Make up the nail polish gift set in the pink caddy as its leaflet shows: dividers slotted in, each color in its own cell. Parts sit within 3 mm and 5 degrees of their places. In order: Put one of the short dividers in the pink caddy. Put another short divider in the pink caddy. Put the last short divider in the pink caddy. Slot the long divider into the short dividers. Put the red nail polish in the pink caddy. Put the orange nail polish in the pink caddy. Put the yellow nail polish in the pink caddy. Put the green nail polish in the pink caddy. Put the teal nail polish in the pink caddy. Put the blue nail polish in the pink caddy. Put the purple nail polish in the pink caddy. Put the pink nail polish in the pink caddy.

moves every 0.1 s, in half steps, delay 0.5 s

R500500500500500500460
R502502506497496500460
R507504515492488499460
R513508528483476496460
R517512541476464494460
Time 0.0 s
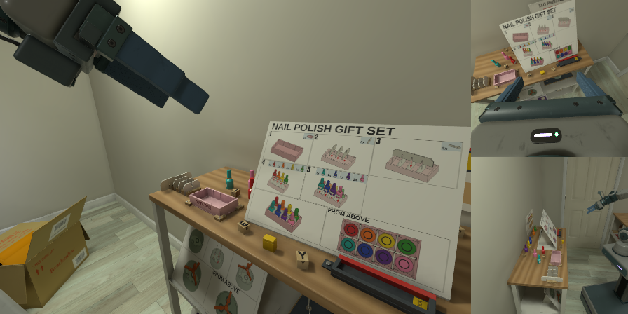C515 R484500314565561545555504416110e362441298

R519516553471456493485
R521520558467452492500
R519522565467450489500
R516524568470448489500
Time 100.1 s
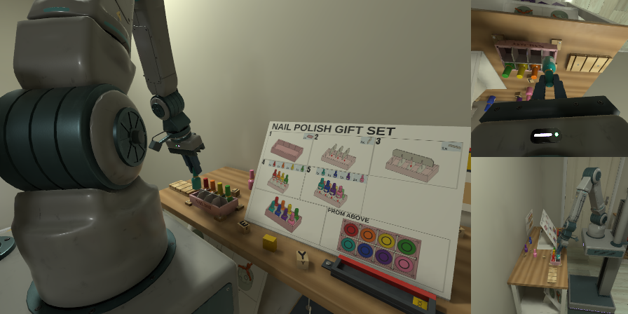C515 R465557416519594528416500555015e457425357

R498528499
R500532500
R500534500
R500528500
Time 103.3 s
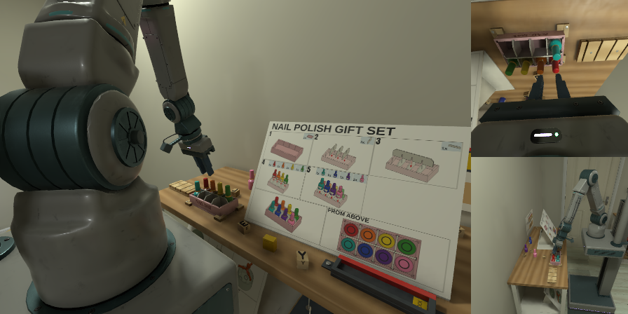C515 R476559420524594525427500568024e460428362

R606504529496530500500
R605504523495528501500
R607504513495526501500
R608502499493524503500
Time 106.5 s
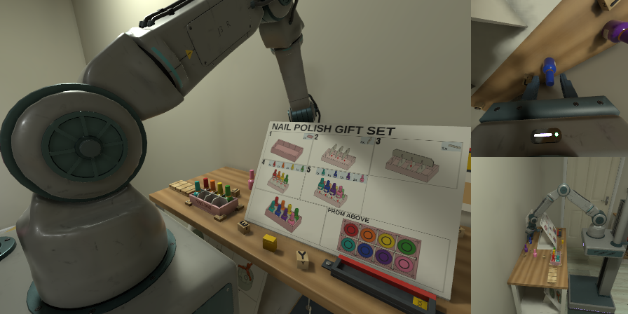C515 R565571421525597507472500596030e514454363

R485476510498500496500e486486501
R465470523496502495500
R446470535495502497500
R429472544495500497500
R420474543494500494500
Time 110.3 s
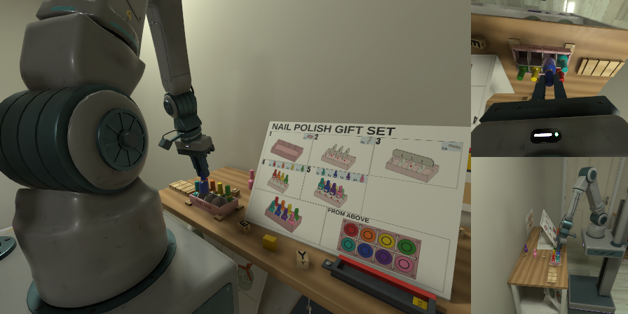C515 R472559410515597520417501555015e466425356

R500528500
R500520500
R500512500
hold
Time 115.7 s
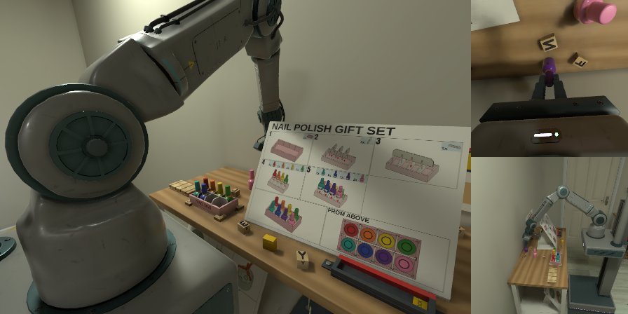C515 R541571447521596521428501569015e510457370

R431430475499504495500e446436470
R427438463e447438464
R423450454500498500500
R423466442500494500500
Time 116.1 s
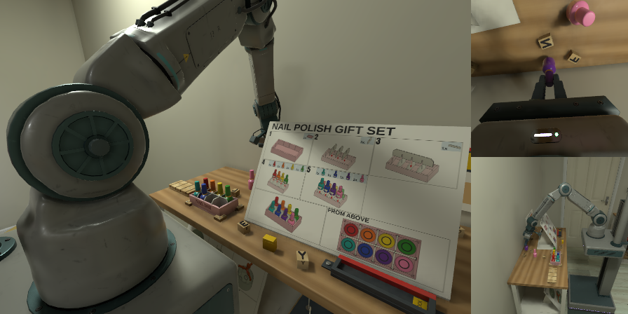C515 R537563446523595522429501570015e507452369

R421478434501492503500
R421492429500492504500
R422500428500492504500
R423504426498490503500
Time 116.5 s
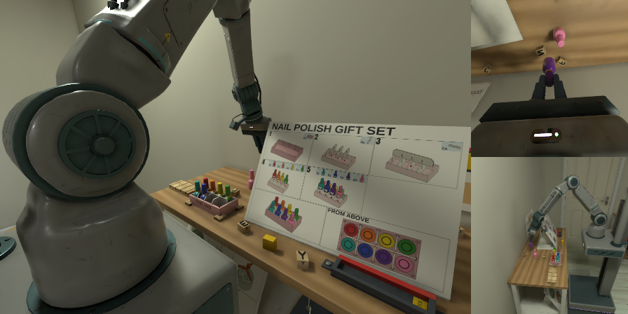C515 R522549440527594522430503572015e495438363

R421504425498490503500
R425506427498492503500
R430508430498492503500
R440514445496490502500
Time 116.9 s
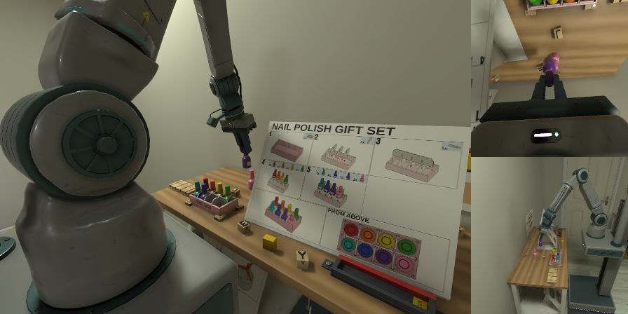C515 R505545426524594524426502568015e484427353

R453524462496492502500
R466538482496492502500
R479546497498492503500e501516540
R488538500499494502500e501516538
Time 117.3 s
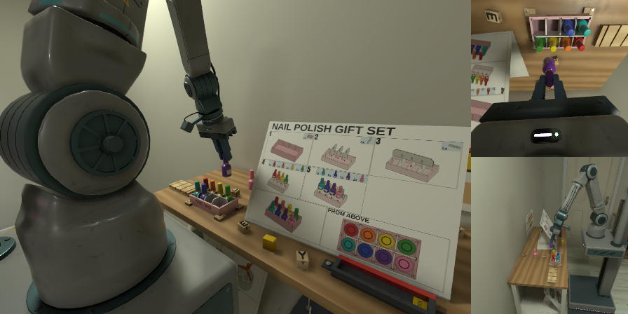C515 R489546410521595525422501563015e473421344

R496524500500496500500e496510526
R497510501
R500504500
hold
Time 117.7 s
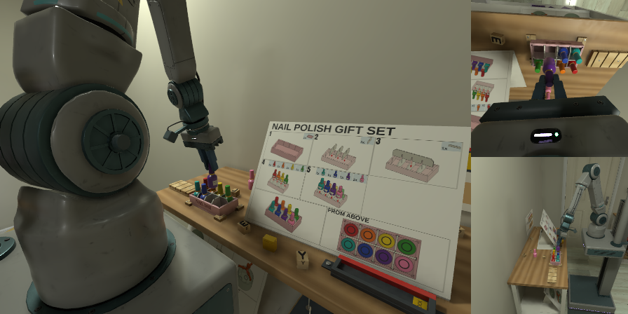C515 R479553404517596524418501557015e469421346

hold
hold
R499504502
R499508502
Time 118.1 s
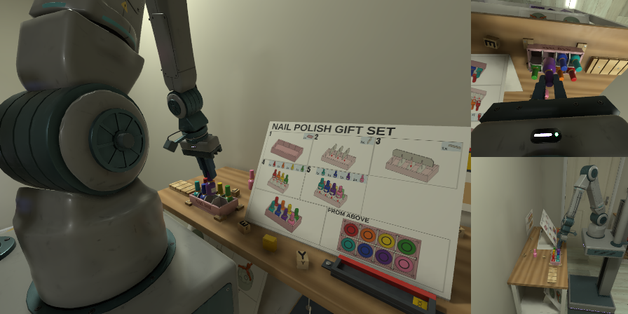C515 R478557404517596524417501555015e468422350

R499512502
R500516500
R500520500
R500522500
R500526500
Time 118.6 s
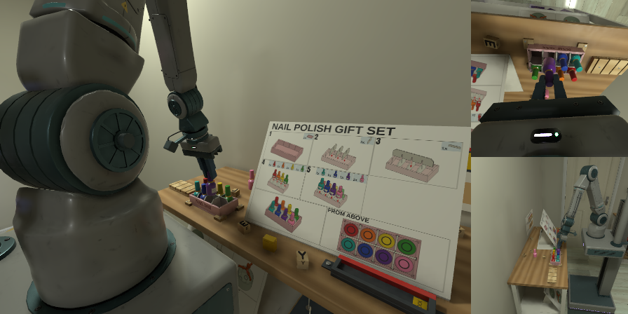C515 R478557404517596524417501555015e468422351

R501530498
R501530498
R500526500
R500520500
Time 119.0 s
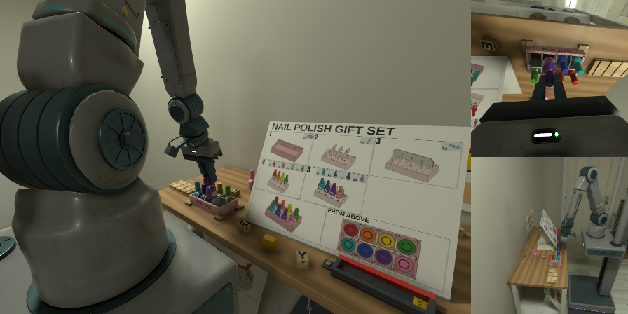C515 R478560404517596524417501555015e465424354

R499512502
hold
hold
hold
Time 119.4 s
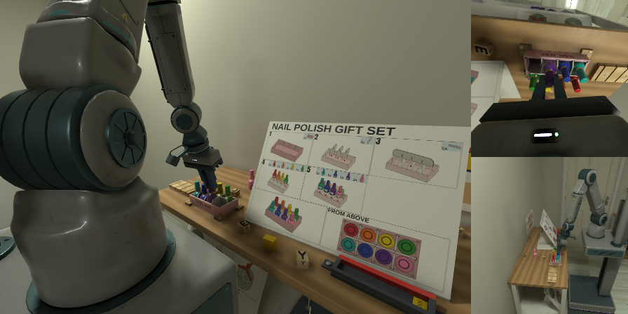C515 R478567404517596524417501555015e464427361

R500500500500500500510
R500500500500500500509
hold
hold
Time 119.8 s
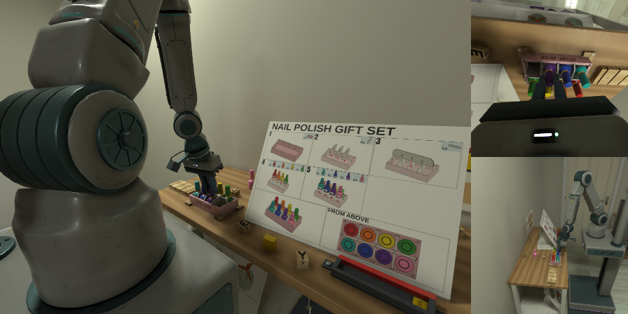C515 R478570404517596524417501555015e469430363

hold
hold
R501482498e466488487
R501464498e440476471
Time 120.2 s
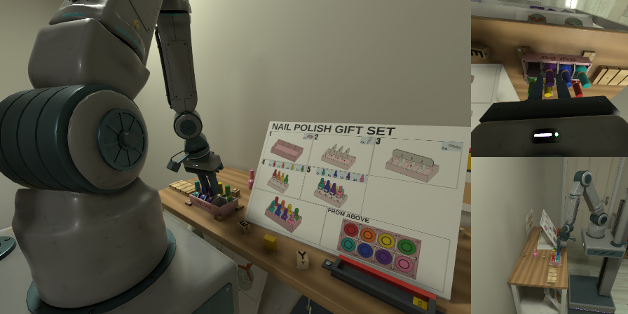C515 R478570404517596524417501555024e469430363

R501458505e461476467
R511466513e508484472
R519474519
R523476521
R542476544
R562480568500500500518
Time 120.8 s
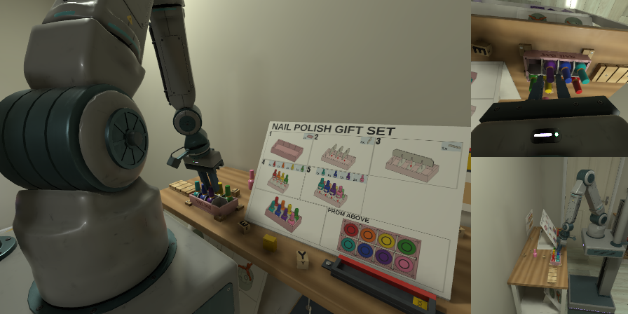C515 R478566404516596524417500555024e463427360

R576490580
R577496581
R576498580
R574500579
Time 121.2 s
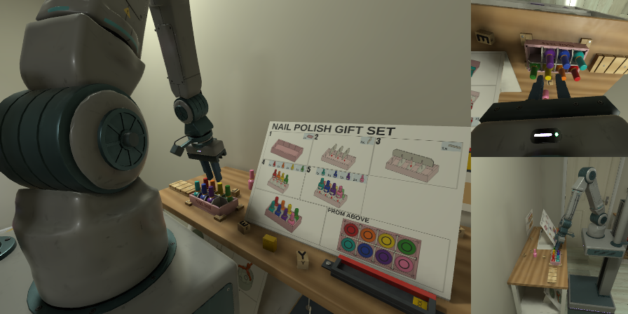C515 R481559408517596524417501556024e468424355

R567504571503500499500
R554508558
R534512537
R516516519
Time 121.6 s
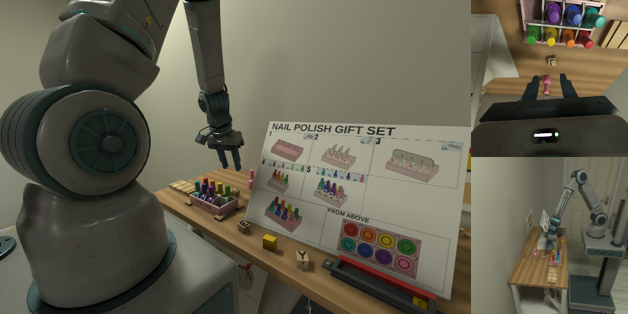C515 R496557423516596523417501556042e484430357

R506512506
hold
R500500500
hold
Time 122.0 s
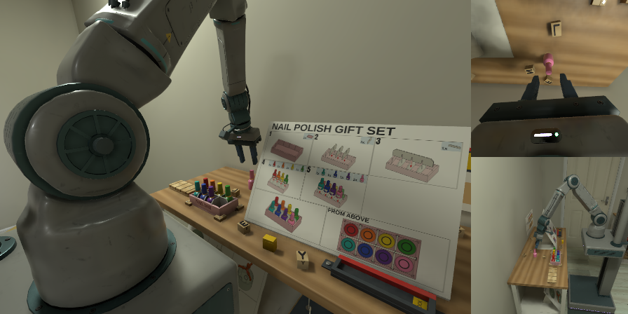C515 R510558438516596524417500556042e496439363

R500502500
R498512499
R497526498
R497536498
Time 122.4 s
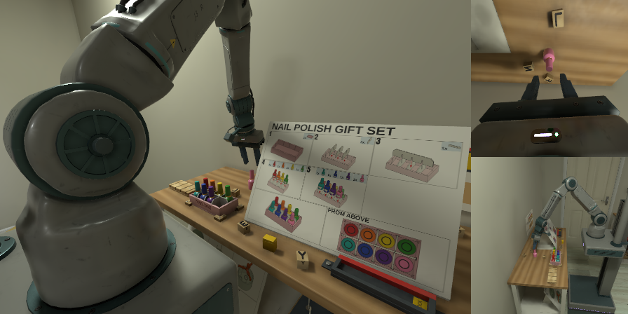C515 R513560441517596525417500556042e497441365

R498538499
R498532499
R500524500
R501514498
R501508498
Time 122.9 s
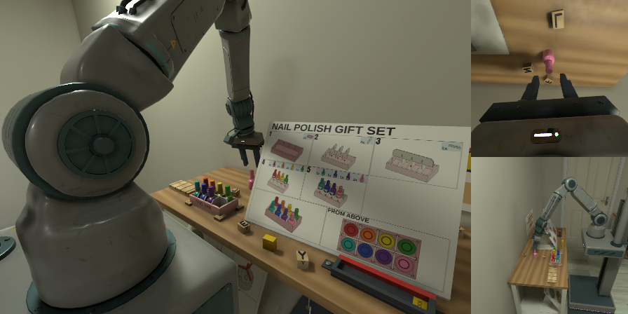C515 R512563441517595525417500555042e497442366

hold
hold
R500500500500500500460
R500500500500500500460
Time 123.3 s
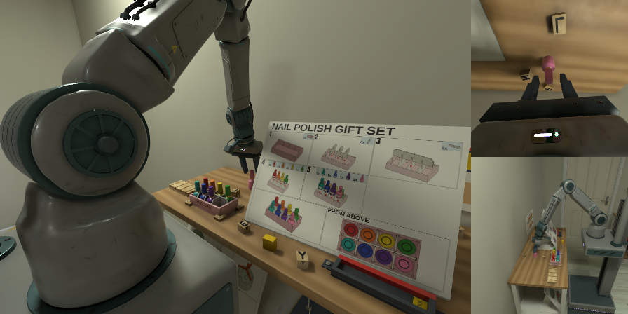C515 R512570441517596525417500556042e496446371

R500500500500500500478
hold
hold
hold
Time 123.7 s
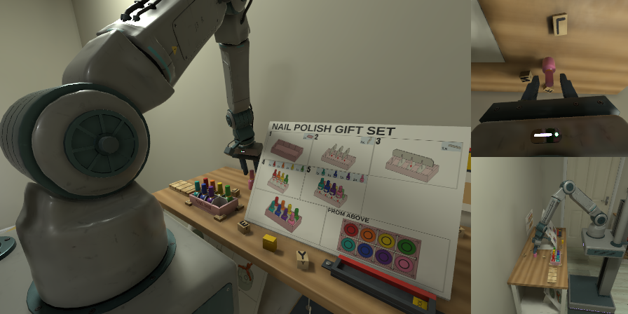C515 R512571440517595525417500555037e496446371

R500478500
R499452497e510476468
R490424485
R481410470
R467416450
R455436431
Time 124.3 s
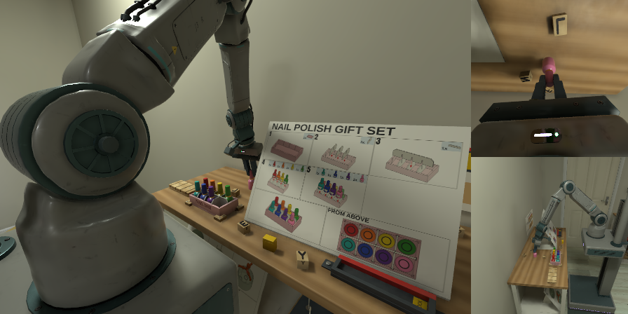C515 R512571441517595525417500555015e496446371

R447458417
R444474411
R442488407
R441496408
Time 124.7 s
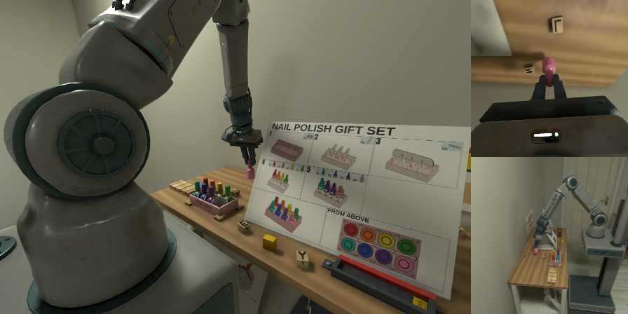C515 R510557437517595525417500555015e495437362

R444504415
R452512425
R466530444
R478548466e488508528
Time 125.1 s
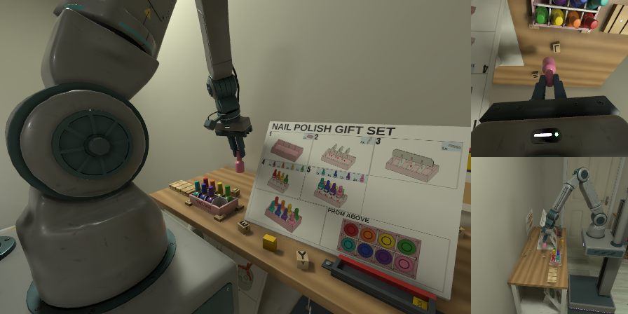C515 R500546421517595525417500555015e484425347

R489548484e493514543
R497536493e488514539
R499518497499500502500e490508524
R498506499e495504509
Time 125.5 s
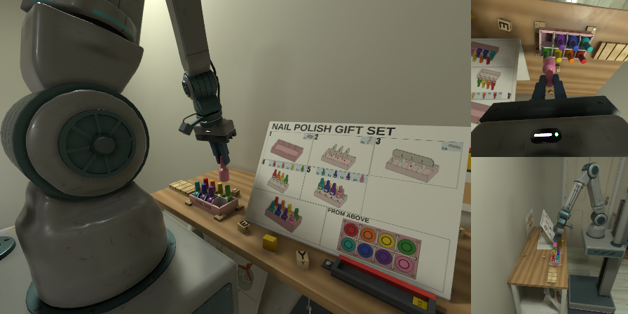C515 R488547403517595525417500556015e473418338

hold
hold
hold
R502504501
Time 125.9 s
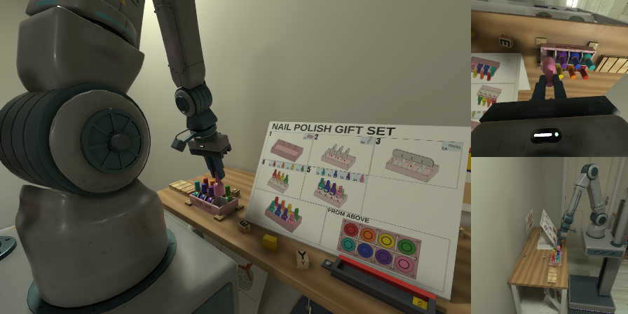C515 R485556398517595525417500555015e470420345

R502510501
R499514502e488508521
R499516502e484508523
R500520500e490510524
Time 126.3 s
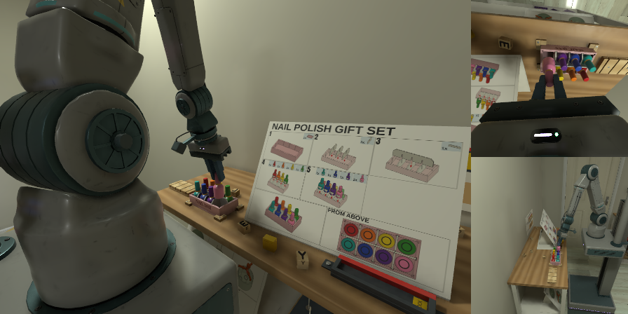C515 R485556398516596524417500555015e469421346

R501522498e503514525
R502528497e530516525
R501532498e548522524
R500532500e549524523
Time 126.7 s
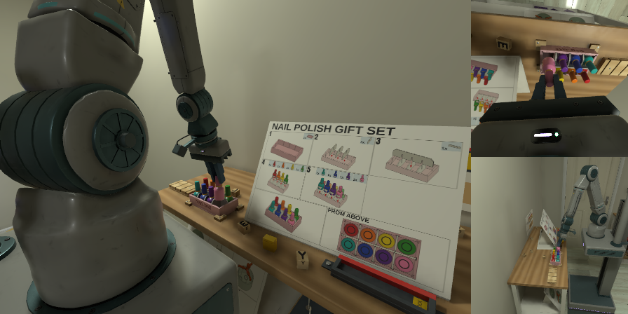C515 R485559398516596524417500555015e468422349

R499528502e542522520
R499518502
R500512500
hold
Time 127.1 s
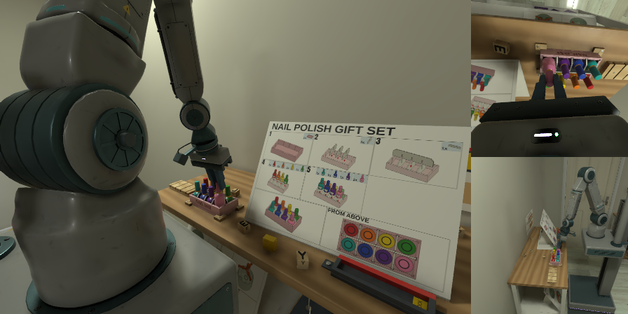C515 R485564398516596524417500555015e469424354

hold
hold
R500500500500500500500
hold
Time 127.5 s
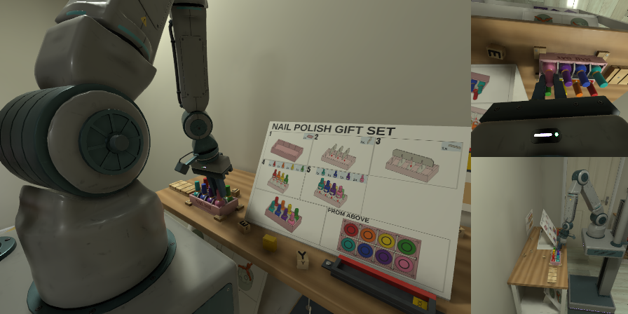C515 R485569398516596524417500555015e478429359

hold
hold
R500500500500500500510
R500500500500500500509
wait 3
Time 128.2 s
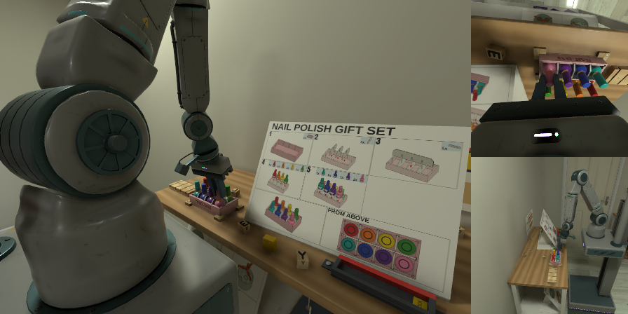C515 R485570398516596525417500555014e479429359

hold
R501480498498500499500
R501460498
R496456500
R496466502e450478475
R497472505e476484474
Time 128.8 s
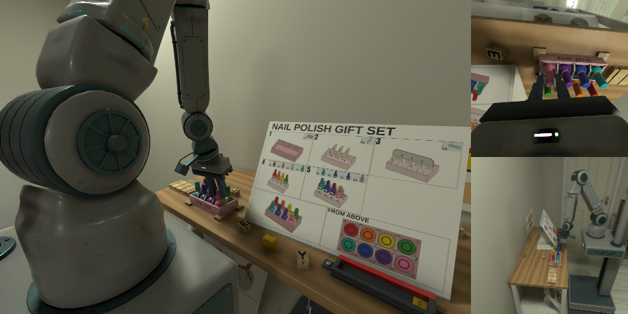C515 R485570398516596525417500555023e479429359

R496472502502500501500e499486471
R495472501e513486466
R487460506500500500500e521484454
R475446511498500499540
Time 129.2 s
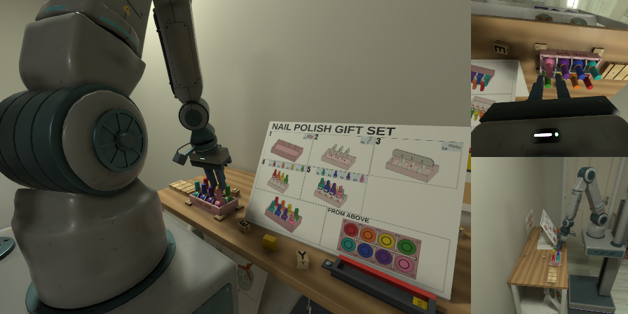C515 R484562398516596524417500555023e469424354

R462440512500500500540
R457446514500500500535
R462458517
R471472513
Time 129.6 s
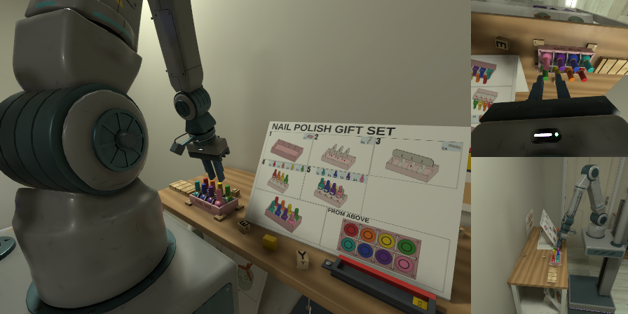C515 R483556399516595525417500555023e467421348

R483484509
hold
hold
hold
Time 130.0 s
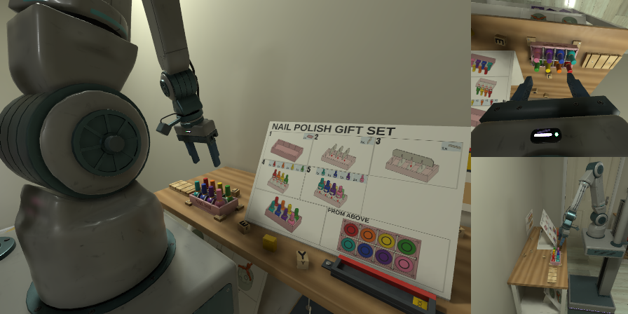C515 R475543402517595525417500556070e466417335

hold
hold
hold
hold
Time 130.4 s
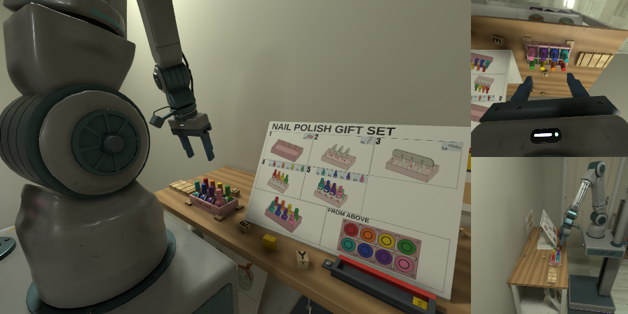C515 R472541403517595525417500555070e465416334

hold
hold
hold
hold
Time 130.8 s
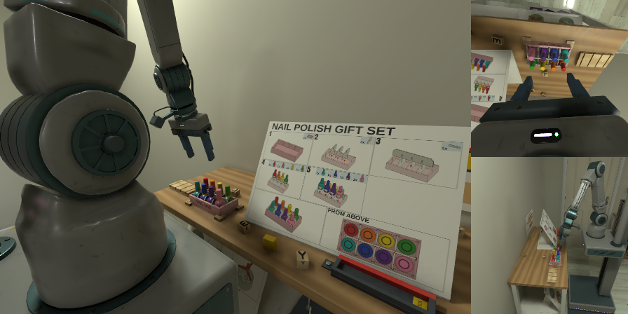C515 R472541403517596525417500556070e465416334

hold
hold
hold
hold
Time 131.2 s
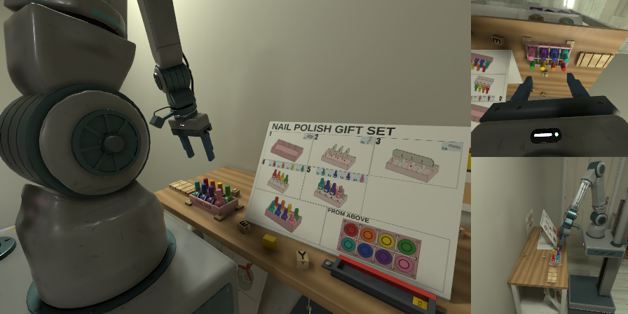C515 R472541403517596525417500556070e466416334

done
